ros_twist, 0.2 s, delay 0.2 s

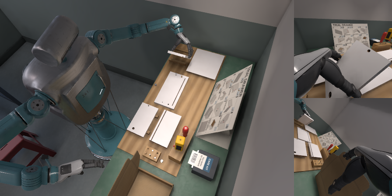R 416 -356 308, 32 28 -91, 68 59 42, 96, tips 15 -12 123, 21 106 124, 4 106 125. L 477 524 157, 0 -67 -74, -100 0 0, 96, tips 19 20 120, 21 -106 122, 3 -106 124. Base. Camera 800 -371 1172, -32 42 -85, 89 45 -11

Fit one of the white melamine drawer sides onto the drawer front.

right_twist: {linear: {x: 0.000, y: 0.000, z: 0.000}, angular: {x: 0.00, y: 0.00, z: 0.00}}
right_gripper: {position: 0.096}
right_thumb: {thumb_x: 0.000, thumb_y: 0.000, thumb_z: 0.000}
right_index: {index_x: 0.000, index_y: 0.000, index_z: 0.000}
right_middle: {middle_x: 0.000, middle_y: 0.000, middle_z: 0.000}
left_twist: {linear: {x: 0.045, y: -0.114, z: 0.062}, angular: {x: -0.85, y: 0.00, z: 0.00}}
left_gripper: {position: 0.096}
left_thumb: {thumb_x: 0.000, thumb_y: 0.000, thumb_z: 0.000}
left_index: {index_x: 0.000, index_y: 0.000, index_z: 0.000}
left_middle: {middle_x: 0.000, middle_y: 0.000, middle_z: 0.000}
cmd_vel: {linear: {x: 0.000, y: 0.000}, angular: {z: 0.00}}
